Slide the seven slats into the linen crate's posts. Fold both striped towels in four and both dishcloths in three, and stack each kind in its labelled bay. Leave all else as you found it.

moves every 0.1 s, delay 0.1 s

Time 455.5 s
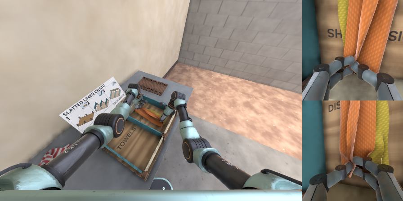C548 R520671351461590483547536581000t500493643i512508645m488507644e549618282 L477671384508599513450515415000t500505642i512495644m488494645e458596300 E500548

R502499501501500499500t500515492i500487494m500489495 L499499501501500499500t500487492i500509495m500511494
R503499502501500498500t500499499i500501499m500502500 L500499502502499499500t500503500i500495500m500497500
R503499503501499497500t500488502i500511501m500512502 L500499503502499499500t500515503i500486502m500487502
R504499505501499497500t500486503i500512501m500513502 L501498503503500499500t500517503i500484502m500485502
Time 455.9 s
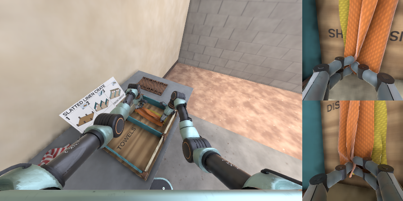C548 R521671352462591483547535581000t500492643i512509645m488508645e549617282 L477671385509599514450517415000t500506642i512494644m488493644e457596300 E500548

R503498507502499497500t500487503i500511502m500511502 L502498503503500498500t500515503i500487502
R504499507502499496500t500494501i500505501m500505501 L503500502503500498500t500506501i500495501m500495501
R503499507501499495500t500499500i500501500 L503499503503500498500t500501500
R503498507502499496500 L503499503503500498500
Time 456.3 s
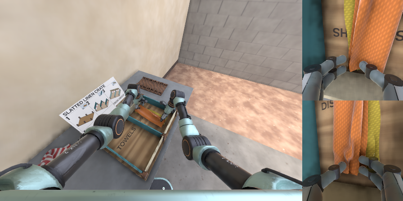C548 R523671355467593485548531582025t500478646i512521647m488520647e549615284 L478671387511598518451521415026t500522646i512479646m488480647e457597299 E500548

R503498506502499496500 L503498504503500499500t500499500
R504498506502500496500 L503498504503500499500
R504498506502500496500 L503497503503500498500
R503498505503499497500 L502498502
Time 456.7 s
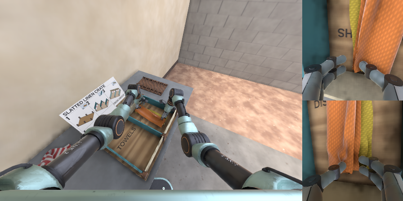C548 R524670358473595486549526583025t500478645i512520646m488520647e548613287 L479671389513597522452526416025t500522646i512480647m488479647e457598299 E500548

R502498503502499497500 L502498502502500499500
R502499502501500498500 L502497502
R501499501501500499500 L502499500501500499500
hold
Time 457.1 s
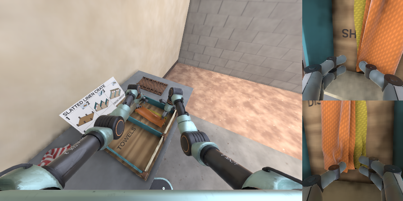C548 R526670360477597489549522584025t500479645i512520646m488520647e547613287 L480670390514596525452529417025t500521646i512480647m488479647e458598299 E500548

hold
hold
R500494500502501501500 L500494499499500500500
R501488500504501503500 L501489498498500501500
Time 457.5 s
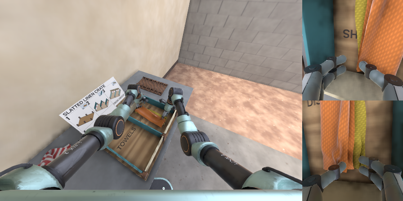C548 R526670360477597489549521585025t500479645i512520646m488520647e547613287 L481670391515596525452529417025t500521646i512480647m488479647e457598299 E500548

R502481501506501505500 L502480498496500501500
R502475501508500505500 L502475495493500501500
R502471501509498505500 L500470492492499500500
R502470501510496504500 L499469488491497499500
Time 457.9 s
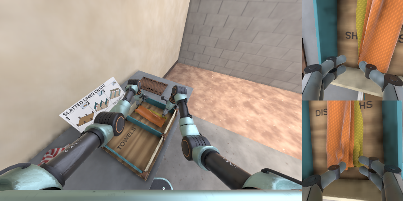C548 R526663361471596498549517586025t500479645i512520646m488520647e548616284 L481663390514597520452524416025t500521646i512480647m488479647e458595301 E500548

R502472502509495503500 L498470486491496498500
R502473502509493502500 L498471484491495497500
R502476503508492501500 L498476482492494496500
R502479502507491500500 L499479481493493495500
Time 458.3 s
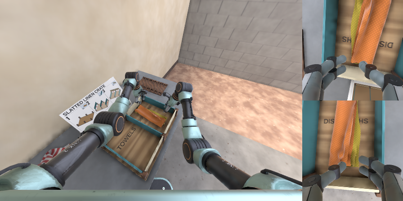C548 R527649363466594510540505591025t500479645i512520646m488520647e549618281 L480649383516598507458513410025t500521646i512480647m488479647e458594301 E500548

R501484501505493500500 L499485484494494495500
R501489501504495500500 L500489488496496496500
R500494501502497500500 L500495493
R500498500 L500498497
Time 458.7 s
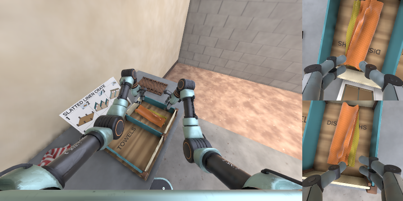C548 R528644364465593513532498595025t500479645i512520646m488520647e550618282 L481644378522598502466509407025t500521646i512480647m488479647e457598299 E500548

hold
hold
R503493498503499499500t500496500i500504500m500504500 L495493496502498499500t500504500i500496500m500496500
R506486496506497498500t500490500i500510500m500510500 L490486492505496498500t500510500i500490500m500490500
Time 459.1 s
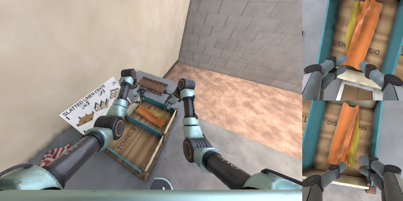C548 R528643364465593513531498595025t500478645i512520646m488520647e550617282 L480643377522597502466509406025t500521646i512479647m488479647e457599299 E500548

R509478494509495496500 L485479487508494498500
R512473494512494495500 L481473483510493498500
R514469494514493494500 L478470481511491497500
R514469494513493494500 L477469480512491497500
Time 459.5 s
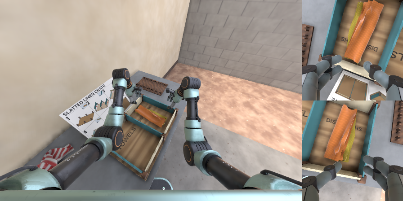C548 R532634363469592525523482596044t500469646i512529646m488530647e550619280 L473634372525596516475522406044t500531646i512470647m488470647e456608291 E500548

R515468494514493494500 L476467480512491497500
R515468494514492494500 L476467480512491497500
R515468493514492494500 L477468480512491497500
R514469493514493494500 L477469481512491497500
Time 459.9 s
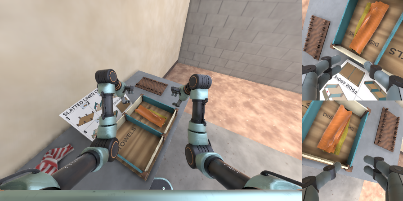C548 R539620361474588540510461592044t500469646i512530646m488530647e552621278 L463620365525589537490540409045t500531646i512470647m488470647e451617283 E500548

R512474495512494495500 L481474484510493497500
R509480496508496496500 L486481488507495498500
R505489498504498498500 L493490494504497499500
R502496499 L498496498
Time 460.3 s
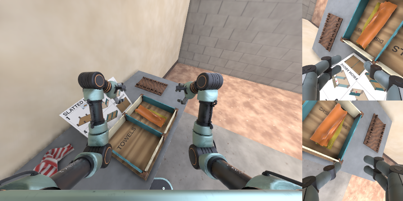C548 R544610359476582551500447585044t500469646i512530646m488530647e556622277 L456610359524583551500553415045t500531646i512470647m488470647e443621278 E500548

hold
hold
hold
B499501504
B498503511
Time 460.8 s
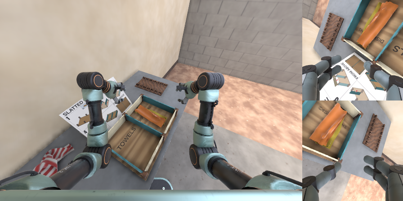C548 R544610359476582552500447585044t500469646i512530646m488530647e557622277 L456610359524582551500553415045t500531646i512470647m488470647e443621277 E500548

B497505521
B497507531
B495509541
L498500499 B494511548
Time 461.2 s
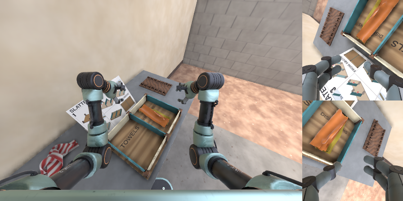C548 R543610359476582552500447585044t500469646i512530646m488530647e556622277 L456609359524582551500553415045t500531646i512470647m488470647e442621277 E500548

B492513555
B491515564
B491516570
B490518576
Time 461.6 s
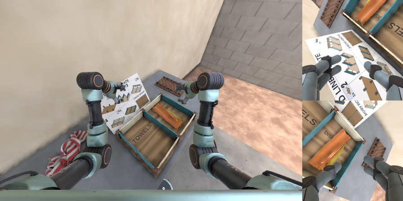C548 R544610359476582551500447585044t500469646i512530646m488530647e557622277 L456610359524582551500553415045t500531646i512470647m488470647e442621277 E500548

B490518577
B489519582
B488519583
B488519583
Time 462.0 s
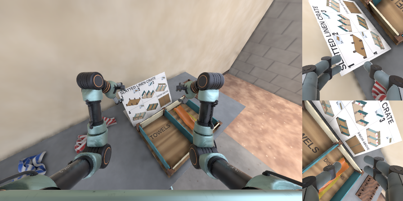C548 R544610359476582551500447585044t500469646i512530646m488530647e557622277 L456610359524582551500553415045t500531646i512470647m488470647e442621277 E500548

B488519584
B489518581
B489518579
B490517574
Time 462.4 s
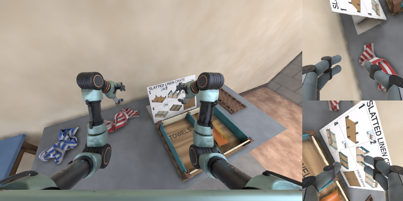C548 R544610359476582551500447585044t500469646i512530646m488530647e557622277 L456610359524582551500553415045t500531646i512470647m488470647e442621277 E500548

B491516569
B492514561
B493513556
B494511546
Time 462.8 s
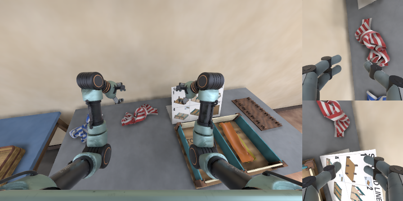C548 R544610359476582551500447585044t500469646i512530646m488530647e557622277 L456610359524582551500553415045t500531646i512470647m488470647e442621277 E500548

B495509537
B496507529
B498504519
B499502510
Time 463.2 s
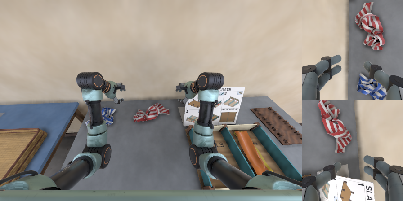C548 R544610359476582551500447585044t500469646i512530646m488530647e557622277 L456610359524582551500553415045t500531646i512470647m488470647e443621277 E500548

hold
hold
hold
hold
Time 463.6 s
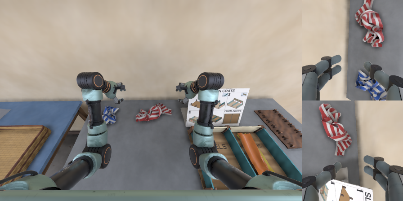C548 R544610359476582551500447585044t500469646i512530646m488530647e557622277 L456610359524582551500553415045t500531646i512470647m488470647e442621277 E500548

hold
hold
R500502500500498499500
R499506501499496497500
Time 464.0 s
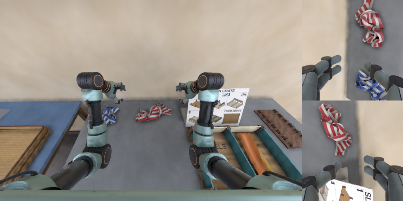C548 R544610359476582551500447585044t500469646i512530646m488530647e557622277 L456610359524582551500553415045t500531646i512470647m488470647e442621277 E500548

R498511503498493495500
R497514505497491494500
R497519507496488492500
R496521507496486491500
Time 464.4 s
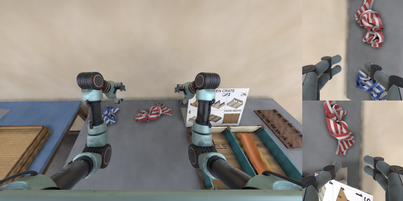C548 R543614361477585547489450586044t500469646i512530646m488530647e556621278 L456610359524582551500553415045t500531646i512470647m488470647e442621277 E500548

R496522507496485490500
R496521507496485490500
R496521506496485490500
R496520506496485490500
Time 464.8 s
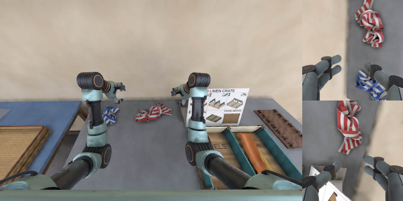C548 R541624364480591536464459584044t500469646i512530646m488530647e552619280 L456610359524582551500553415045t500531646i512470647m488470647e442621277 E500548

R497520506496485491500
R497520506496485492500
R497520505496484493500
R497518505496483494500
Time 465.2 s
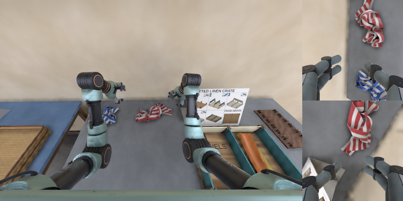C548 R540633367485595527441470575044t500469646i512530646m488530647e549617282 L456610359524582551500553415045t500531646i512470647m488470647e442621277 E500548

R497519505496483494500
R497519505496483495500
R497518505496483495500
R498518504496483495500
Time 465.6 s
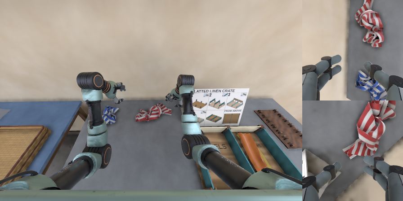C548 R539641369488598517422480560044t500469646i512530646m488530647e548615285 L456610359524582551500553415045t500531646i512470647m488470647e442621277 E500548

R497517504496483495500
R497517504496483495500
R497517504496483494500
R497516503496483494500
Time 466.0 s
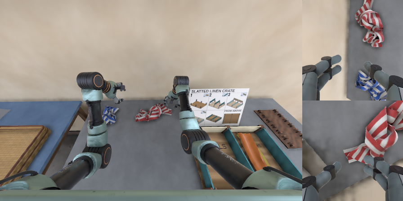C548 R538649371492599508409490539044t500469646i512530646m488530647e547611289 L456610359524582551500553415045t500531646i512470647m488470647e442621277 E500548

R498513503496485496500
R499511502497488497500
R499508501498491497500
R499505500499493498500
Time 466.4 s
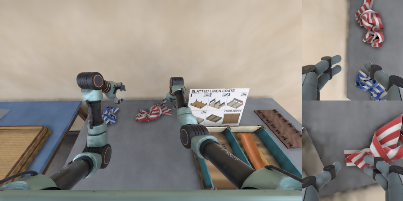C548 R537656372498600501402498519044t500469646i512530646m488530647e546607293 L456610359524582551500553415045t500531646i512470647m488470647e442621277 E500548

R500502500
hold
hold
hold
R502499499 B500501500
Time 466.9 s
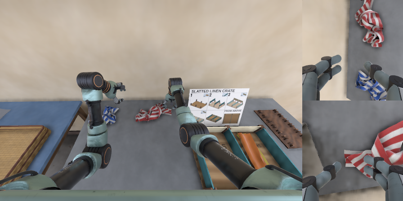C548 R537657373500600500401500512044t500469646i512530646m488530647e546606294 L456610359524582551500553415045t500531646i512470647m488470647e442621277 E500548

R504499499 B500504501
R507499499 B500507501
R509500499 B499509501
R511499499 B499511501
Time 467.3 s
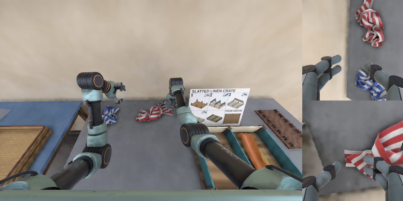C548 R538657373499600500401499512044t500469646i512530646m488530647e546606294 L456610359524582551500553415045t500531646i512470647m488470647e442621277 E500548

R515499499 B499513501
R516499500 B499514502
R516500500500501500500 B499515502
R516499500 B499516502
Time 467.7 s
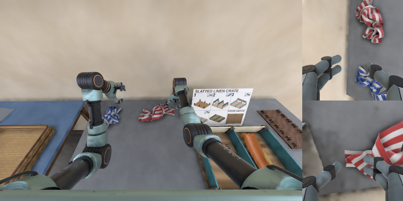C548 R544657373500600500401500513044t500469646i512530646m488530647e550607294 L456610359524582551500553415045t500531646i512470647m488470647e442621277 E500548

R517499499 B499516502
R516499499 B499514502
R515499499 B499513501
R514499500 B499512501
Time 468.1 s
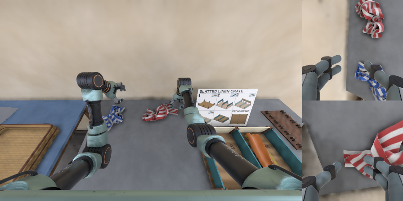C548 R551657373500600500401500513044t500469646i512530646m488530647e555607294 L456610359524582551500553415045t500531646i512470647m488470647e443621277 E500548

R511499500 B500510501
R508499499 B500508501
R506500499 B500506501
R504500499
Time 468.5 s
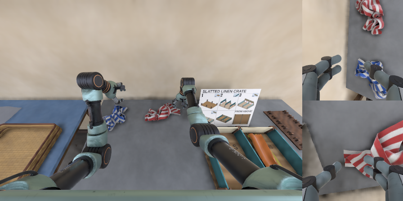C548 R556657373500600500401500513044t500469646i512530646m488530647e558607294 L456610359524582551500553415045t500531646i512470647m488470647e442621277 E500548

hold
hold
hold
hold
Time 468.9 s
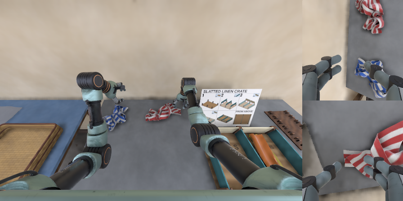C548 R557657373500600500401500513044t500469646i512530646m488530647e558607294 L456610359524582551500553415045t500531646i512470647m488470647e442621277 E500548

R499499498500498500500
R500499498500497500500
R500500497500495501500
R500500496500492501500
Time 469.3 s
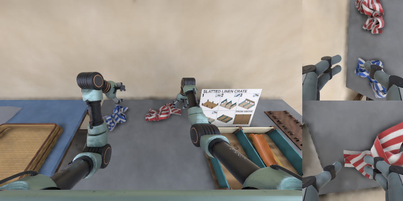C548 R557657373500600500401500511044t500469646i512530646m488530647e558607294 L456610359524582551500553415045t500531646i512470647m488470647e442621277 E500548

R499501495500490501500
R499501495500488501500
R499502494499487501500
R500503495499487501500
